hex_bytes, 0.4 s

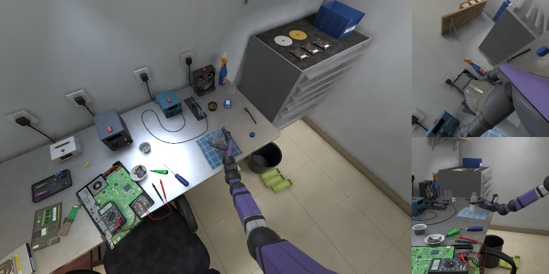R 59 754 454, -73 -3 68, 68 -5 73, 93, tips 15 -10 122, 21 104 119, 4 105 123, -12 105 120, -29 102 98. Base. Camera 844, 0 86 51, 100 0 0

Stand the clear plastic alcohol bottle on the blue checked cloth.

7FE7F57F5800800800000800800800800800800800800800800800800800800800800800800
